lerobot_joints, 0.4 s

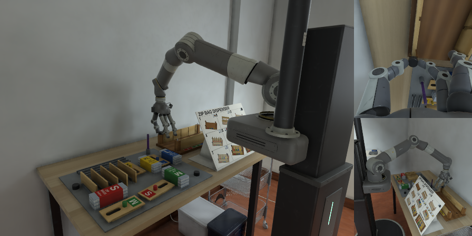R joints -33 63 -41 73 24 69 134, 722 123 102, 0 1 -100, -97 -24 0, 22, tips 0 -23 176, 30 95 176, 0 22 178, -30 95 176. Torso joints 764. Base. Camera -404 749 493, 81 -54 -24, -55 -84 2
{"j1.pos": -33.3, "j2.pos": 63.1, "j3.pos": -40.5, "j4.pos": 73.2, "j5.pos": 24.0, "j6.pos": 69.2, "j7.pos": 133.7, "grip.pos": 14, "thumb_x.pos": 0.0, "thumb_y.pos": -23.4, "thumb_z.pos": 175.9, "index_x.pos": 30.3, "index_y.pos": 95.0, "index_z.pos": 176.0, "middle_x.pos": 0.0, "middle_y.pos": 21.7, "middle_z.pos": 178.2, "ring_x.pos": -30.3, "ring_y.pos": 94.6, "ring_z.pos": 176.2, "t1.pos": 764.0, "forward.pos": 0.0, "left.pos": 0.0, "turn_left.pos": 0.0}

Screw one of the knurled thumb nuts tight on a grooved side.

{"j1.pos": -37.6, "j2.pos": 66.5, "j3.pos": -49.1, "j4.pos": 73.7, "j5.pos": 31.3, "j6.pos": 73.2, "j7.pos": 165.2, "grip.pos": 3, "thumb_x.pos": 0.0, "thumb_y.pos": -15.3, "thumb_z.pos": 173.5, "index_x.pos": 30.3, "index_y.pos": 94.8, "index_z.pos": 176.0, "middle_x.pos": 0.0, "middle_y.pos": 9.8, "middle_z.pos": 174.4, "ring_x.pos": -30.3, "ring_y.pos": 94.2, "ring_z.pos": 176.4, "t1.pos": 764.1, "forward.pos": 0.0, "left.pos": 0.0, "turn_left.pos": 0.0}
